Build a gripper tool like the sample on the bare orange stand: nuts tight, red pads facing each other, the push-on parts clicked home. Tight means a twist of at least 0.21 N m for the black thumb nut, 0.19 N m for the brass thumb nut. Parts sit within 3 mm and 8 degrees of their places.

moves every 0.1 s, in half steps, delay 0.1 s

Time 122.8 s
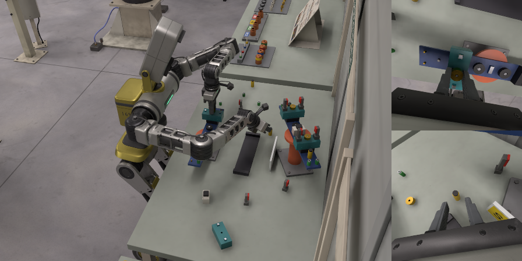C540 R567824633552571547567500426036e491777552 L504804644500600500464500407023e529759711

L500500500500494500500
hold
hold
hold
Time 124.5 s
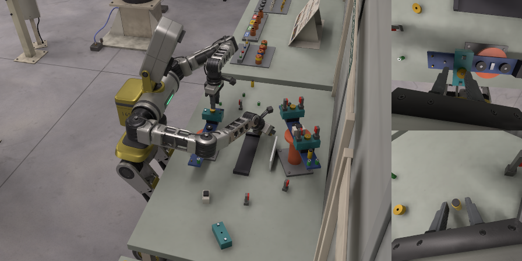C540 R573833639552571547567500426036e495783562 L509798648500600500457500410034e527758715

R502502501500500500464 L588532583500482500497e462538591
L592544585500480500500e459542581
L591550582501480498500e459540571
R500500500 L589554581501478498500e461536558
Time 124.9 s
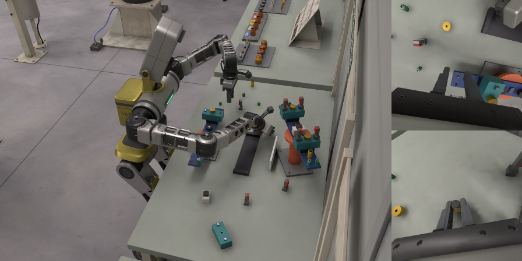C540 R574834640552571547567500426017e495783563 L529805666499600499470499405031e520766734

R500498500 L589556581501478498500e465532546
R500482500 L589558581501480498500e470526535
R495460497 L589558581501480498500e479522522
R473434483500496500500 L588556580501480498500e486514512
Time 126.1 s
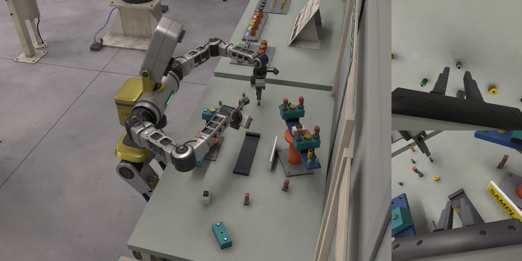C540 R539803618542571557581500441016e475770532 L566828700500600500497500400031e510776746

R393472436500480503500e402504437
R392480435500480503500e393512443 L500500500
R389486435499480502500e388512454
R389492435499480502500e379514463
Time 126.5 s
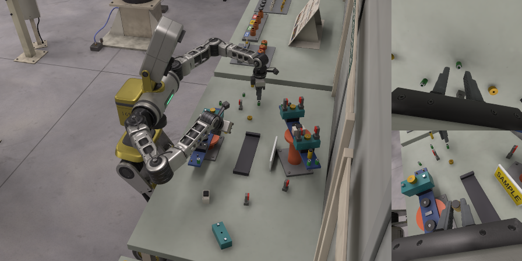C540 R515798604533571562588500453016e453770518 L566828700500600500497500400031e510776746

R390502434502480501500
R395520437502480501500
R406534445499484502500
R438540463499490502500
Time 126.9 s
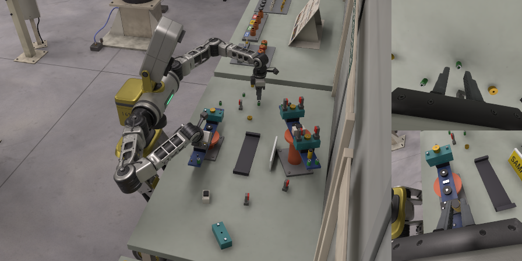C540 R492800590525571566594500465016e425774512 L566827700500600500497500400031e510776746

R468538482500494503500
R487524493
hold
hold
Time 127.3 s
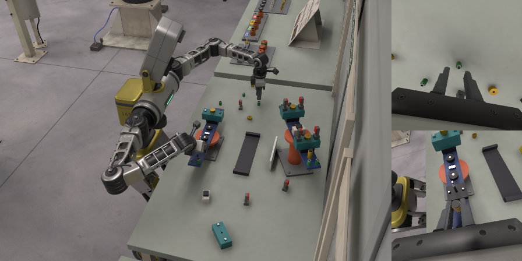C540 R486806586521571567595501469016e413776513 L566827700500600500497500400031e510776746

hold
R500510500 L502518497500502500500
R500520500 L503536492
R500522500 L503544492
R500520500 L502542497
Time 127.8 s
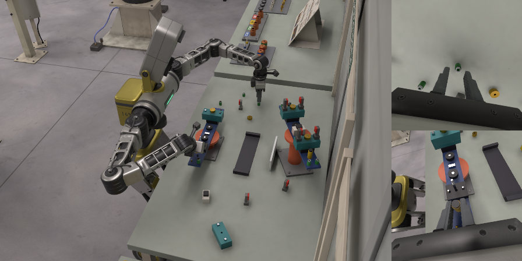C540 R486808586521571567595501469016e412776513 L566831699500600500496500400031e511777745

R500516500 L500532500
R500510500 L500516500
L500506500
hold
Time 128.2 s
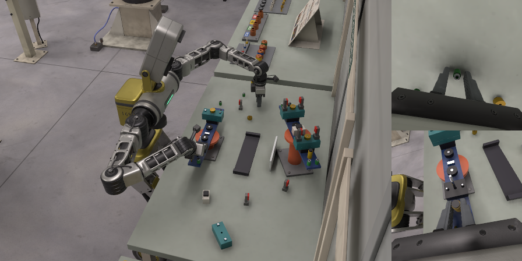C540 R486811586522571567595501469016e412777513 L566838699500600500496500400031e511779745

hold
hold
R502504497
R503502495
hold
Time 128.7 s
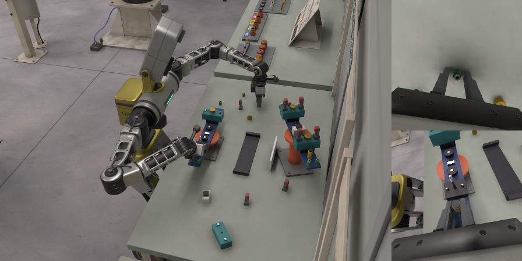C540 R486811586521571567595501469016e412777513 L566838699500600500496500400031e511779745

hold
R498500503498502499500
R497500508
hold
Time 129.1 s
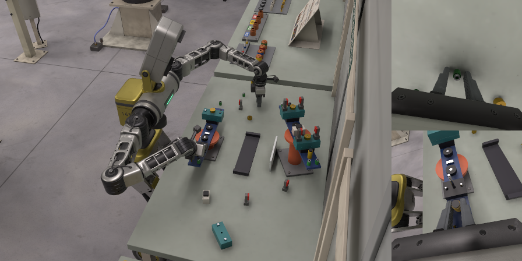C540 R486811586522571566595501468016e412777513 L566838699500600500496500400031e511779745

hold
R498502503
R499504502
hold
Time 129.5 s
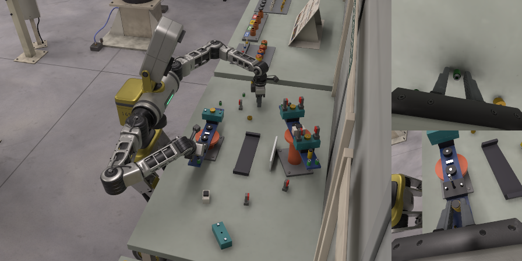C540 R486811586523572566595500468016e412777513 L566838699500600500496500400031e511779745

hold
hold
hold
R500510503 L500500500500502500469
R499518502
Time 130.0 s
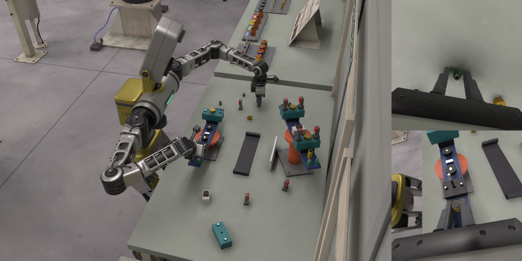C540 R486812586522572566595500468016e412777513 L566838699500600500496500400031e511779745

R499520502
R499522502 L500498500
R499524502 L501484498
R499520504 L497464493
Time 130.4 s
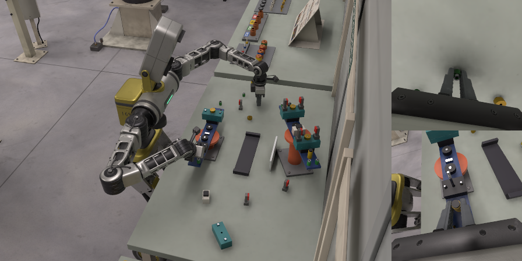C540 R486813586523571567595500468016e411777513 L566838699500600500495500400014e511779745

R499512504 L481440472500498500500
R499502504 L464426447
R498498503 L451424428
R498498503499498502511 L442434416499498502500
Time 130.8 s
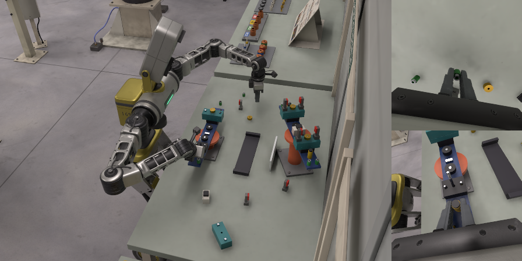C540 R486813586523571567595500468016e411777513 L562826693501600500496500400014e512776745

L435442412e527476470
R502496501 L435448409500498500500e531470461
R501484498 L434454406500496500500
R501466496500502500500 L433460405
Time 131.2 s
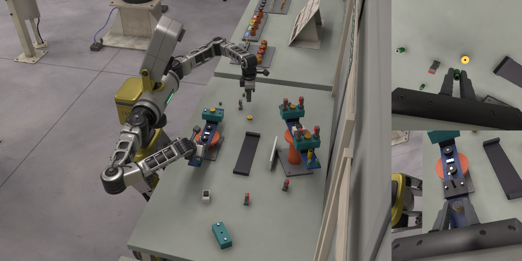C540 R486813586522571567595501469027e412777513 L548812674501600500498500400014e518771738

R506456482498506499500 L431460404499498502500
R512458459497514500500 L431464404499496502500
R521478429492534504500 L432468402e531464416
R529500405487558508500 L429470403499498502500e525460407
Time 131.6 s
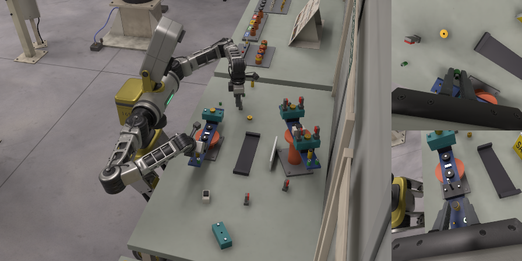C540 R487804582525572564593500463027e410776513 L533804652500600500500500400014e526765722

R529514398485572511500 L429472403499496502500e518462400
R528520399486578512533 L431476401
R527524401487582515500 L431480401500498500500
R524524401490582517500 L429482400500496500500
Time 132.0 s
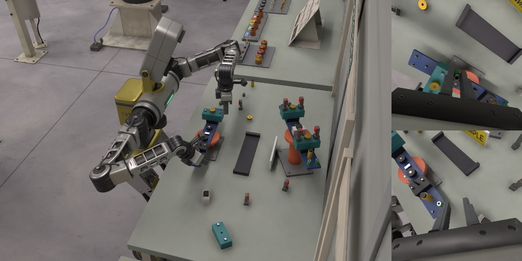C540 R493806560545580538563501423029e401776516 L517798631500600500503500400014e530757700

R521524402492582519500 L429486400
R517526404493582520500 L429490400497498500500
R516528406498582520500 L429496400497498500500
R516526406502582521500 L430504398497496500500
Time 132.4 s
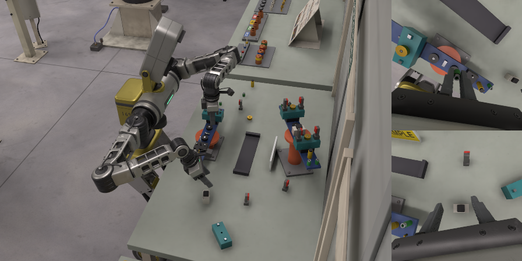C540 R498812536545590499498501400060e407776514 L499794606500600501505501400014e524750669

R514526409505582521500 L430516398e449492400
R514526412506580519500 L433528405500498500500
R513528413510580517500 L442550416500498500500
R513528416513580517500 L454566433
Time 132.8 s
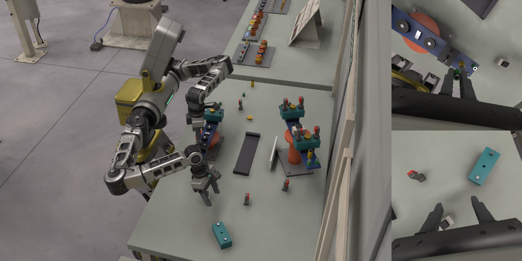C540 R501817518527595483446501416060e417777512 L486797587500600501507501400014e515750652

R515524417513576512500e554492500 L475562460497498500500e483520473
R514522422513568509500 L492546484e496522485
R513514438508544506500 L501524496
R510512458503520502500
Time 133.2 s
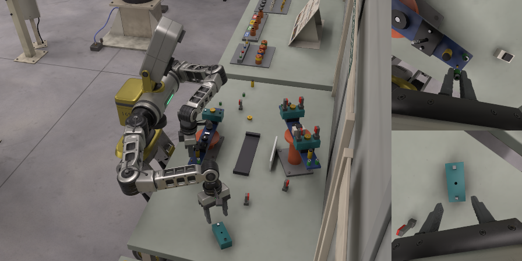C540 R504822499507598484409500459060e428777512 L479810577500600500509500400014e510755642

R505504479500506500500
hold
hold
R505518496 L500510500
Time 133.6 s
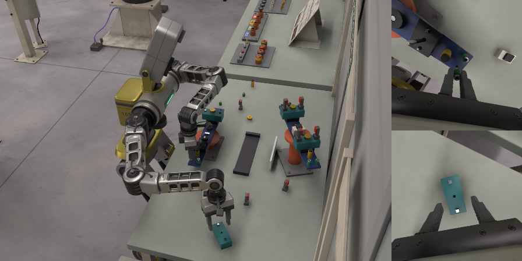C540 R505824494505599485405500468060e432777512 L479811577500600500509500400014e510756642

R509538491 L500520500
R507546490 L498522499
R505542493 L499520502
R502530497 L499516502
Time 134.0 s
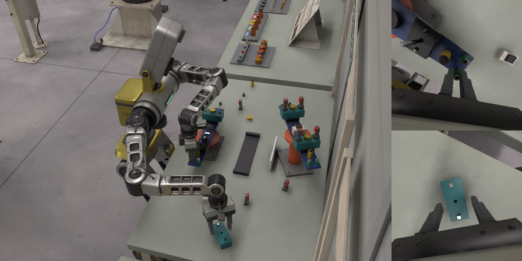C540 R506831492504599485405499468060e433780512 L479815577500600500509500400014e510758642

R502518497 L501510498
hold
L500502500
hold
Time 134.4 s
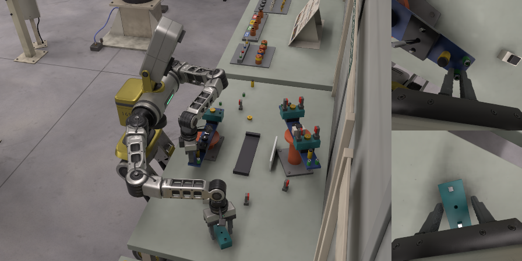C540 R507835491505599485405500468060e433780512 L479817577500600500509500400014e510759641

hold
L500508500
L500516500
L500520500
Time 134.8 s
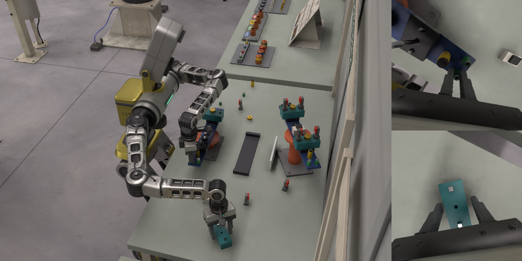C540 R507835491505599485405500468060e433780512 L479818577500600500509500400014e511759641

L500524500
hold
hold
L500510500
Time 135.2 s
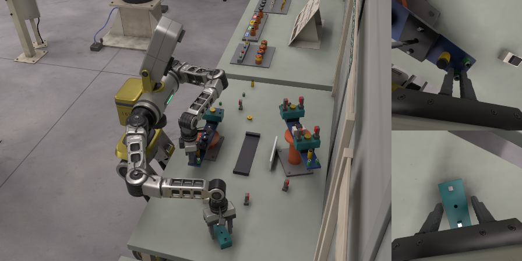C540 R507835492505599485405500468060e433780512 L479818577500600499509499400014e511760641

L500500500
L500498500
R500498500500500500460 L500498500500500500510
R500500500500500500460 L500496500
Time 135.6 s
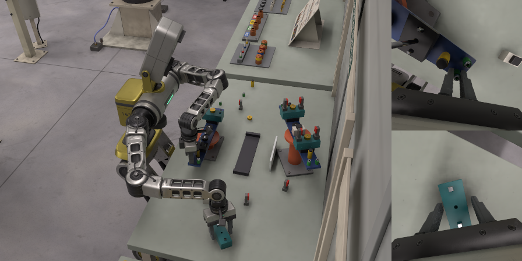C540 R507835491505599485405500468060e433780512 L479818577500600500509500400015e511760641

R500500500500500500460
R500500500500500500490
R500500500500500500490 L500498500
R500500500500500500490 L500482500
R500498500 L500460500
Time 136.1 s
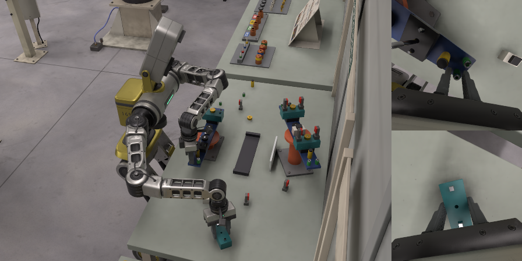C540 R507835491504599485405499468044e433780512 L479818577500600500509500400024e511759641

R500480500 L500430500
R499456504 L502410504
R497422525501494498500 L512418518500496500500
R492398549501486498500 L524442535500490500518
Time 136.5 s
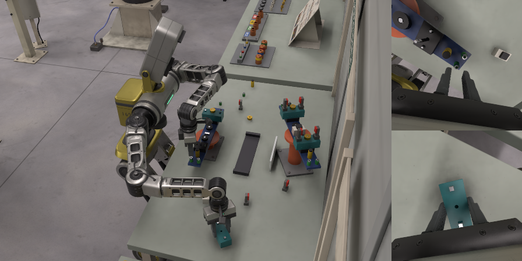C540 R507831492504599485405499468044e433779512 L479803577500600500509500400024e509753643

R489400573500478500500 L547464561500474500500
R487414594499472502500 L564482583500454500500
R484428609500468500500 L569494589500436500500
R482438618500466500500 L568500588500424500500
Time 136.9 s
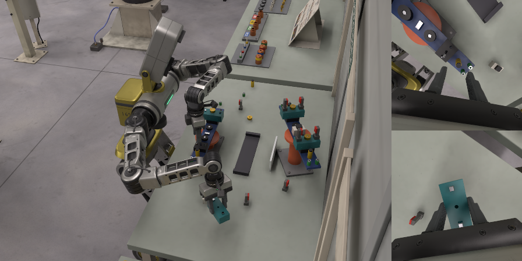C540 R504810507507599486412499453044e431775512 L489794589500600499529499404042e517748656

R479450623502466501500e509482501 L565502584502418501500
R479458625502466501500e519478504 L565506584502418501500e523486595
R481464626500468500500e531478505 L565510584503420500500
R480470628500468500500e543476509 L564512583503420500500
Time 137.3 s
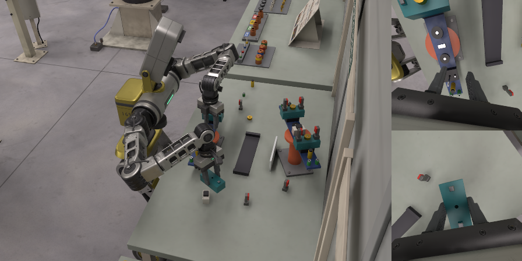C540 R500799533511599488426500432044e433771512 L504795608500600499578500438042e525746677

R478474630502466501500e551466514 L564516583500418500500
R479478633502466501500e556452521 L564518583500418500500
R479482633502466501500e565446529 L564520583500420500500
R477488631502468501500e574448538 L562522581502420501500
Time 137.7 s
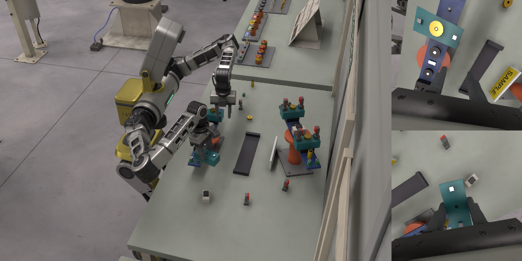C540 R496793561514599491446500416044e443764515 L518798626500600499600500495042e526746699

R478492630500470500500e582452547 L562526581502420501500
R480496621500474500500e584458555 L563530580501420498500
R485500593502482501500e566470549 L562534579501420498500
R489502561502492501500e542480535 L560538577500420500500
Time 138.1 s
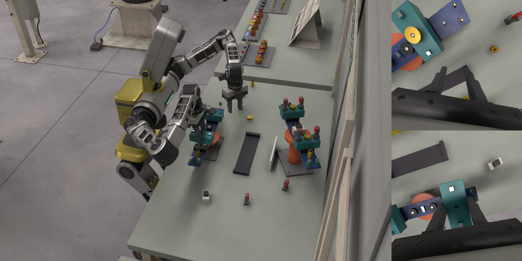C540 R491792589515599493466499406044e461753525 L532804645500600499584500554042e524750717

R493500530e520488520 L558546574500420500500
Re505496506 L555554571502420501500
L549564562503428500500
L543570553501438498500
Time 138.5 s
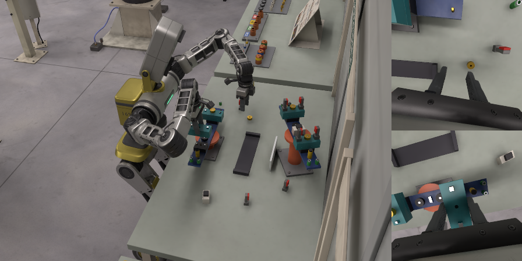C540 R489792597515599494469499405044e466750530 L545814661500600499536501593042e520756729

L528562537500460500500
L513544519500482500500
R500498500 L504522505
hold
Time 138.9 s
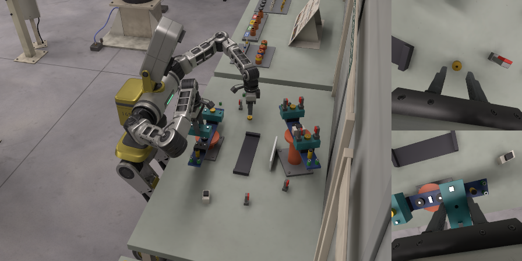C540 R489792597515599495469499405044e466750530 L551827670500600500505500600042e519762733

L500500500
hold
R500500500 L500502500
R500508500 L501518498
R500516500 L501536498
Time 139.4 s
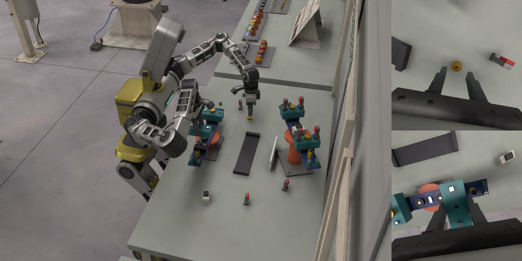C540 R490792597515599495469499405044e466750530 L552829670500600500505500600042e519762733

R502518501 L498544499
R500516500 L500542500
R500512500 L500530500
R500508500 L500516500
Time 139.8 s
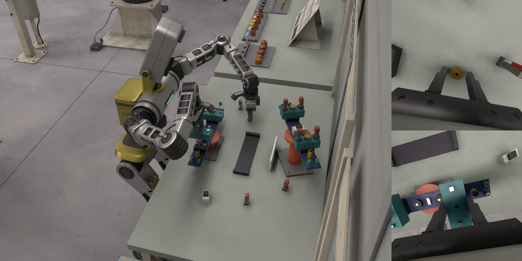C540 R490797597515599494469499405044e467753530 L552838669500600500505500600042e521766732

R499504502502500501500 L500506500
L500502500
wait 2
R498502499
R497502498
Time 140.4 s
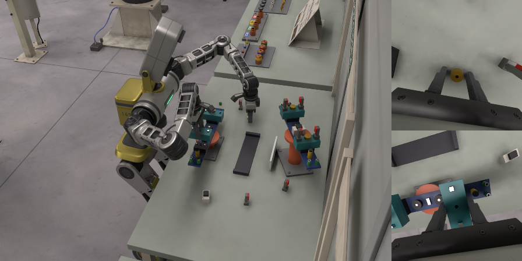C540 R490797597515599495469500405044e467753530 L552839669500600500505500600042e521766732

R495500497
R498498499
R502496504
R505498506
